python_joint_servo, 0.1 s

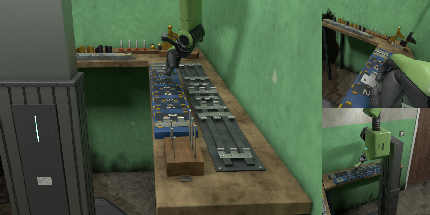R joints -60 49 82 29 56, 116 -400 55, 10 31 -95, 99 5 12, 7, tips 18 31 106, 18 62 108, 7 45 65, -10 42 58. Torso joints 929. Base. Camera -1103 -392 406, 93 1 -37, 1 -100 0
arm.servo_j([-1.042, 0.861, 1.436, 0.502, 0.980])
arm.gripper.move(0.007)
arm.move_thumb(0.018, 0.031, 0.106)
arm.move_index(0.018, 0.062, 0.108)
arm.move_middle(0.007, 0.045, 0.065)
arm.move_ring(-0.010, 0.042, 0.058)
torso.move(0.929)
base.move(0.000, 0.000, 0.000)

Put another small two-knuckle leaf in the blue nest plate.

arm.servo_j([-1.026, 0.798, 1.454, 0.440, 0.871])
arm.gripper.move(0.003)
arm.move_thumb(0.018, 0.033, 0.105)
arm.move_index(0.018, 0.057, 0.106)
